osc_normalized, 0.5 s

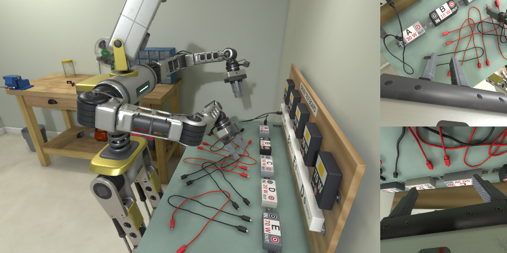R 480 76 938, 59 -25 -77, 18 97 -18, 110. L 452 390 1083, 31 -31 -90, -72 -70 0, 27. Base. Camera 491 -785 1474, -22 87 -44, 97 24 -3

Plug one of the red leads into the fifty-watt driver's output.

[-0.044, 0.054, -0.113, 0.217, -0.146, -0.223, -1.00, 0.000, 0.000, 0.000, 0.000, 0.000, 0.000, 0.51, 0.000, 0.000, 0.000]
